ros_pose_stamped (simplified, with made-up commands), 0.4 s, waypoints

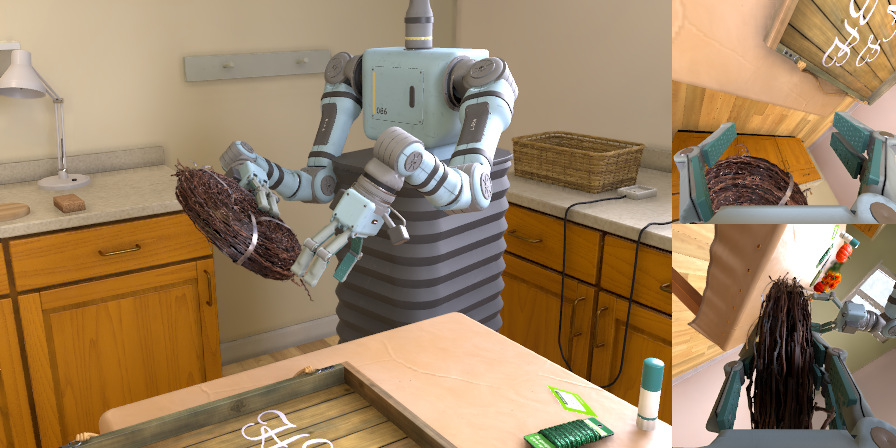R 516 32 193, 43 84 -33, -44 51 74, 57. L 580 288 166, 44 -30 -85, 88 32 34, 112. Camera 1255 1063 567, -65 -71 -29, -73 68 -2
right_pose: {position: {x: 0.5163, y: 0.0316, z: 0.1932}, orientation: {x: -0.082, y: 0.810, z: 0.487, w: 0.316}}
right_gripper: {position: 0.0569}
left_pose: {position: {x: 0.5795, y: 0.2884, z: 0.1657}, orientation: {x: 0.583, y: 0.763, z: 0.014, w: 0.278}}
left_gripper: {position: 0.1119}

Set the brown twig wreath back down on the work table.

right_pose: {position: {x: 0.5156, y: 0.0316, z: 0.1942}, orientation: {x: -0.083, y: 0.808, z: 0.488, w: 0.319}}
right_gripper: {position: 0.0482}
left_pose: {position: {x: 0.5961, y: 0.1586, z: 0.2500}, orientation: {x: 0.434, y: 0.819, z: -0.101, w: 0.361}}
